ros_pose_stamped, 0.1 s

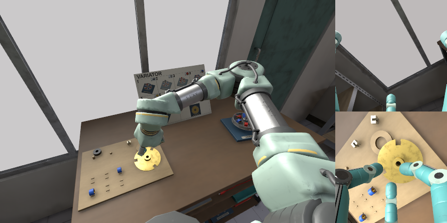R 469 -164 114, 40 -4 -91, -91 -15 -39, 29, tips 0 -22 146, 20 11 146, -19 11 146. L 398 392 412, 98 -20 -7, -21 -98 -5, 142, tips 0 82 147, 71 -41 147, -71 -41 147. Base. Head -30 36. Camera 101 -42 547, 70 -40 -59, -50 -87 0
right_pose: {position: {x: 0.4690, y: -0.1642, z: 0.1139}, orientation: {x: -0.739, y: 0.642, z: -0.167, w: 0.121}}
right_gripper: {position: 0.0289}
right_thumb: {thumb_x: 0.0000, thumb_y: -0.0222, thumb_z: 0.1462}
right_index: {index_x: 0.0197, index_y: 0.0112, index_z: 0.1460}
right_middle: {middle_x: -0.0194, middle_y: 0.0114, middle_z: 0.1464}
left_pose: {position: {x: 0.3979, y: 0.3916, z: 0.4123}, orientation: {x: 0.726, y: -0.093, z: 0.679, w: 0.052}}
left_gripper: {position: 0.1421}
left_thumb: {thumb_x: 0.0000, thumb_y: 0.0820, thumb_z: 0.1466}
left_index: {index_x: 0.0711, index_y: -0.0410, index_z: 0.1465}
left_middle: {middle_x: -0.0711, middle_y: -0.0410, middle_z: 0.1465}
base: {forward: 0.0000, left: 0.0000, turn_left: 0.000}
head: {pan: -0.519, tilt: 0.626}

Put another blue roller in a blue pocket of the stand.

right_pose: {position: {x: 0.4736, y: -0.1121, z: 0.1055}, orientation: {x: -0.698, y: 0.685, z: -0.164, w: 0.128}}
right_gripper: {position: 0.0291}
right_thumb: {thumb_x: 0.0000, thumb_y: -0.0217, thumb_z: 0.1467}
right_index: {index_x: 0.0195, index_y: 0.0112, index_z: 0.1461}
right_middle: {middle_x: -0.0194, middle_y: 0.0115, middle_z: 0.1464}
left_pose: {position: {x: 0.3979, y: 0.3917, z: 0.4124}, orientation: {x: 0.726, y: -0.093, z: 0.680, w: 0.052}}
base: {forward: -0.0001, left: -0.0002, turn_left: 0.000}
head: {pan: -0.518, tilt: 0.627}
